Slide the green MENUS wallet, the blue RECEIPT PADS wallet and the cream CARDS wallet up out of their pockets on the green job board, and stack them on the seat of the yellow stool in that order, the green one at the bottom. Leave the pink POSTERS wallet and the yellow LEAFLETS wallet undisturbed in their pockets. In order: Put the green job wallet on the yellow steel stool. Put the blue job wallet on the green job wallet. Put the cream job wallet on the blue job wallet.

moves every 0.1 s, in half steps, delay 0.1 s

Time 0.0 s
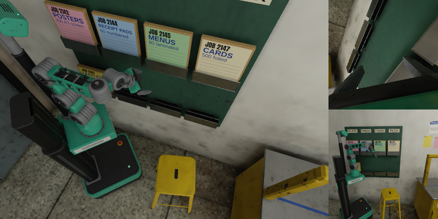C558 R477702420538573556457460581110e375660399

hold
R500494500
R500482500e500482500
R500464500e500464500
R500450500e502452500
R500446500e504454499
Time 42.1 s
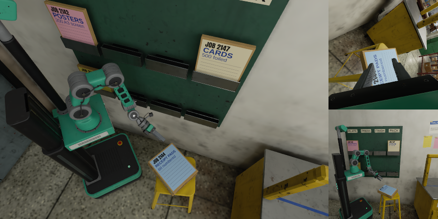C558 R503809384572558461535422449049e436684417

R528386514514518486500
R526388514514516488500
R524386513514516488500
R522386513515516490500
R520388513517516490500
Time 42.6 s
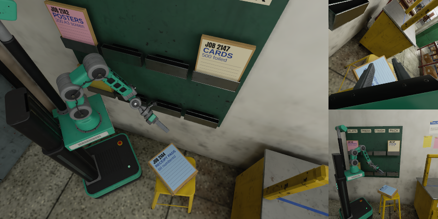C558 R510780388573554458518426435049e421664411

R519386511517516490500
R517384510517514490500
R515384512517512490500
R512386514515512490500
R510384513517512490500
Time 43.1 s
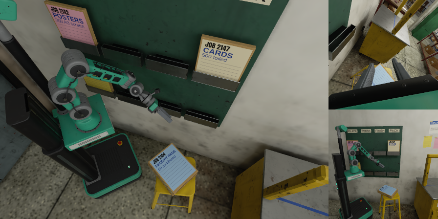C558 R514750391572555457503436423049e404651402

R510386515517512490500
R508384515518512488500
R506384517518514488500
R506386519518514488500
R507384521520514487500
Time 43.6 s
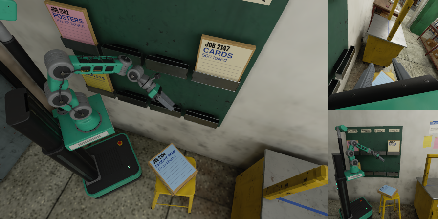C558 R516721395573554458489449415049e392647396

R509388525520514488500
R512390530519514490500
R517394537521514493500
R522400545523512493500
R529406554525508493500
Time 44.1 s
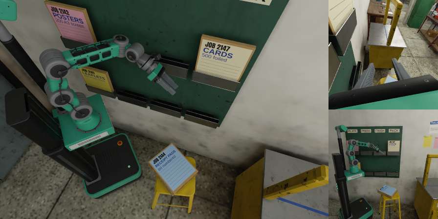C558 R519692402573555459474467409049e391645395

R542416562529500494500
R556426564531494492500
R563438559534488490500
R564450553532486488500
R549466539528486490500
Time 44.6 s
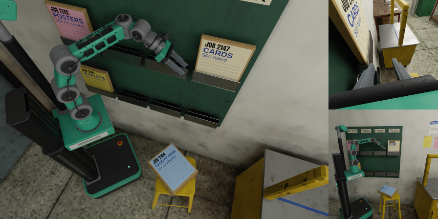C558 R530671417576559474473494404049e399645401

R535480529521488491500
R518490517513492494500
hold
hold
hold
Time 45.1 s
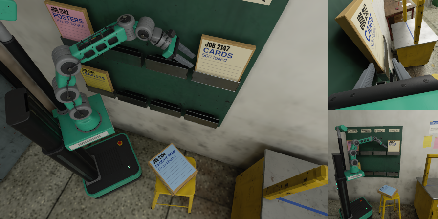C558 R538666423581557489480510403049e400645400

hold
R509504509496498501500
R516506518494496501500
R519506521492494501500
R516506516494494501500
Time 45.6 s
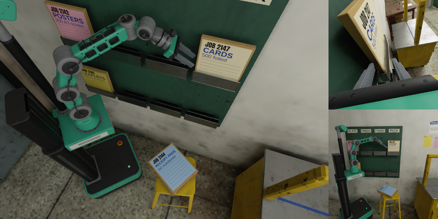C558 R539667425581557489482508402049e402645401

R526514505
R538526499
R543532496
R537526497
R527518495
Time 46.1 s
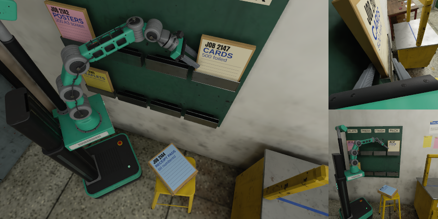C558 R547671426581558490484505401049e408647404

R519512496
R510506499
hold
hold
R500500500500500500460
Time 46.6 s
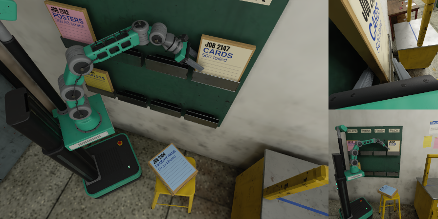C558 R552674426581558490484505401049e411648404

R500500498500500500460
R500500500500500500460
R500500500500500500460
R500500500500500500462
hold
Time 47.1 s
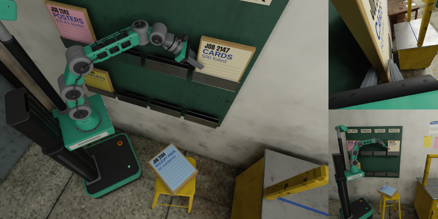C558 R551674426581558490484505401026e411648404

hold
hold
R500498500
R499486504
R501472506
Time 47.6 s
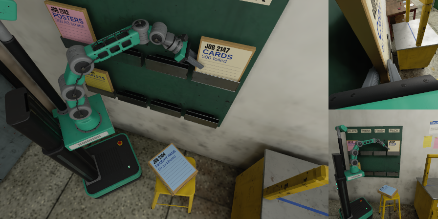C558 R551674426581558488482505402024e412649405

R500458502
R499456496
R497452494
R499450494
R499450496
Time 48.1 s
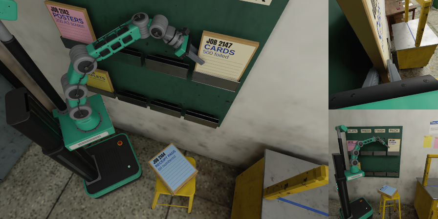C558 R551666425580559488481505402023e414649407

R500454500
R500452500497494496500
R500450500
R500456500
R502462500
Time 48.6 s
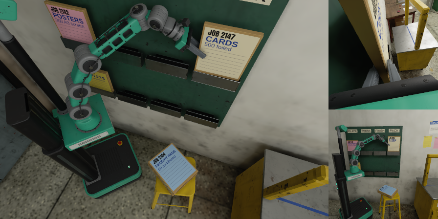C558 R551655425580558488481505402023e418651409

R503466506
R501466496
R490470468
R480468439
R470466419
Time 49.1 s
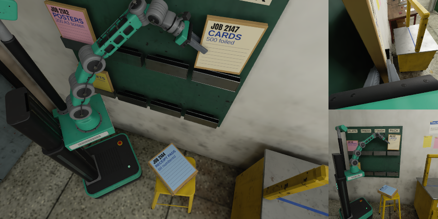C558 R550647421581558489484504401019e422652410

R472470424
R486484454
hold
hold
hold
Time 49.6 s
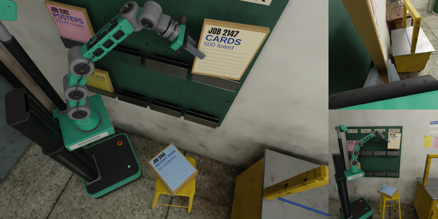C558 R545642409581558490484505401019e414647402

hold
R498498500500500498500
R501500496498500498500
R509508479492498499500
R521518460482496498500
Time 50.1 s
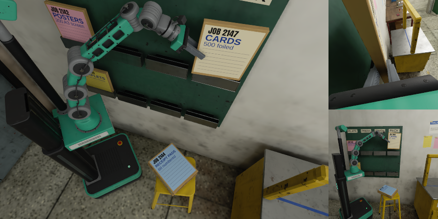C558 R545642408581557489484504401019e413647402

R535534436472492498500
R541546419467490502500
R542554411465486503500
R544564413467484506500
R541568417469484506500
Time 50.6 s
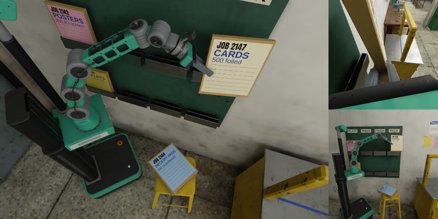C558 R555654390581556482494478403019e414647398

R537572418473484508500
R535576420475482509500
R533578422477482507500
R528582425479482507500
R526586427481482508500
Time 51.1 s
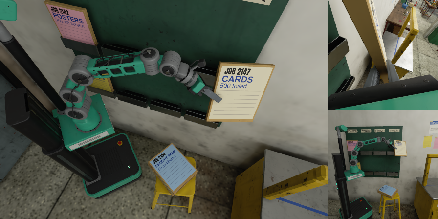C558 R564673370579558482512457411019e418650391

R522586426481480506500
R519588430481480504500
R515590433484480502500
R514594437484480500500
R510596439484480498500
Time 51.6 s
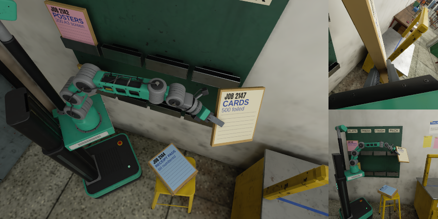C558 R569696352579560487530444423019e424654384

R506596442484480498500
R501596446484480496500
R499600449485480494500
R494604453485480494500
R490600456483480492500
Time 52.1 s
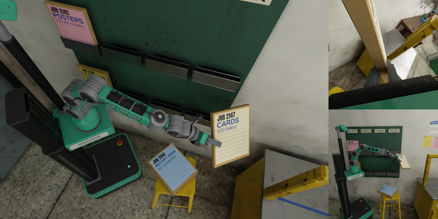C558 R570722338582556494541433438019e429660374

R483600459483480490500
R477604463485480490500
R474602466485482490500
R470604468485482490500
R464604471483482490500
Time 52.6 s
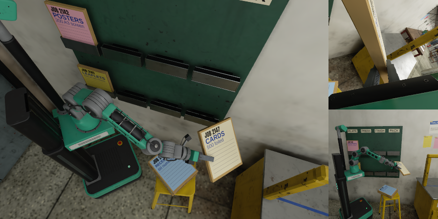C558 R565748328587550501545422457019e433670364

R457600474483482488500
R452598480483484488500
R448598483486486486500
R445594489486488486500
R441594492486488486500
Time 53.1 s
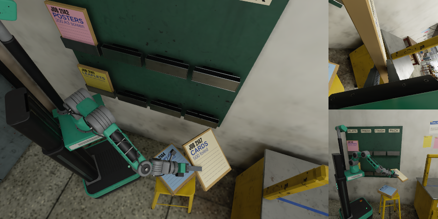C558 R553774322591541508542412476019e434684352

R436590498486490486500
R429590501486492484500
R425586506486494484500
R424580510488494484500
R421578516488496484500
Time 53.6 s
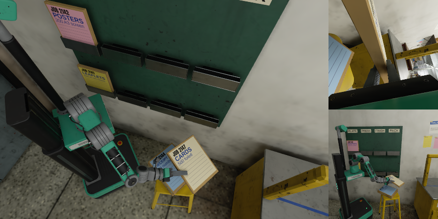C558 R536797323594531510532406492019e430702341

R421574516486500484500
R419574519486502484500
R418572521486504486500
R433558521487506488500
R449546517491504491500
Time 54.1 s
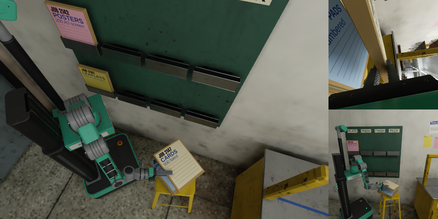C558 R515816327598521506520402504019e421724336

R472550510495502491500
R490558503499502490500
R500556502501502490500e479584536
R500546502501500492500
R500532502e484550532
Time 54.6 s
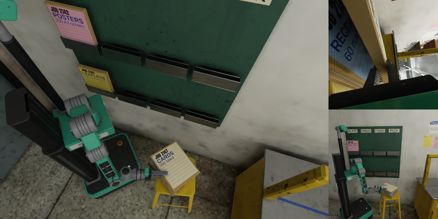C558 R510829329599513504513401507019e415744338

R500524500501500496500
hold
R498504502
R500500498502500502500
hold
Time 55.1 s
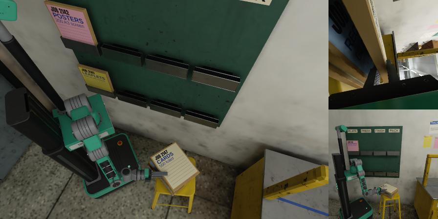C558 R510833329599511504510401507019e413753343

hold
R502502500499502508536
R504500503496502514500
R506502503493500521500
R508502503493500525500
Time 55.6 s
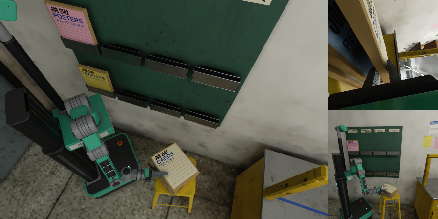C558 R510833330599516504515402508027e414749342

R508496501490500529500
R508498503490500531500
R506498503490500531500
R505500505490500529500
R503498504491500525500
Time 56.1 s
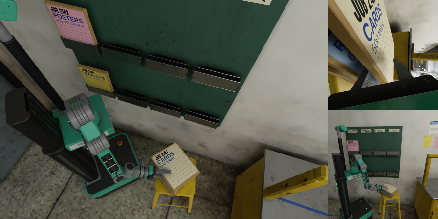C558 R512833330592540501539409516055e420728343

R496496497493500521500e502448533
R456496470496500514500
R417492445
R424484452499500504500
R463468475499500506500
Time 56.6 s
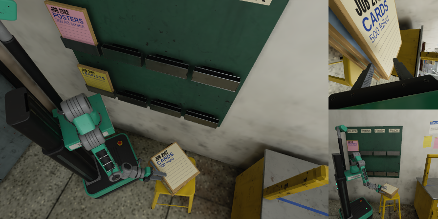C558 R502831323586551499550416520055e416717345

R491448495499500510500
R498426498500500512534
R494414499500498518500
R488410500499498526500
R484406500498498530500
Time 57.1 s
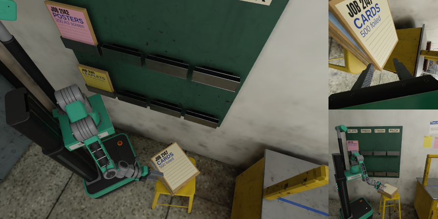C558 R498815322580561498559422520055e412699349

R482404498500498532500
R482408498500500530500
R484418498498500528500
R488438500499498522500
R492456499500498516500
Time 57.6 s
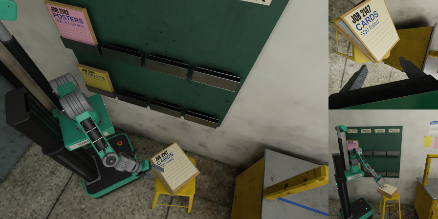C558 R493793322562578497577440521089e408673364

R496476499
hold
hold
hold
hold
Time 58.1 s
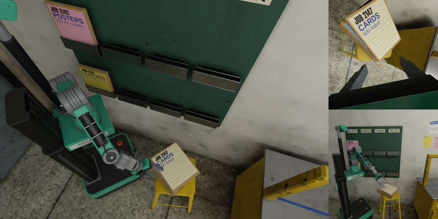C558 R492789321558581498580443522089e406669368

hold
hold
hold
hold
hold
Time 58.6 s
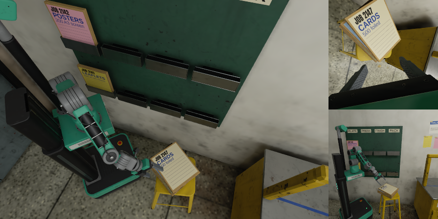C558 R492789322558581498580443522089e406669368

hold
hold
hold
hold
hold
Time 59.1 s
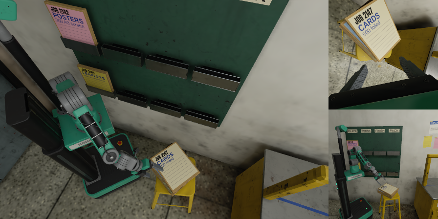C558 R492789322558581498580443522089e406669368

done
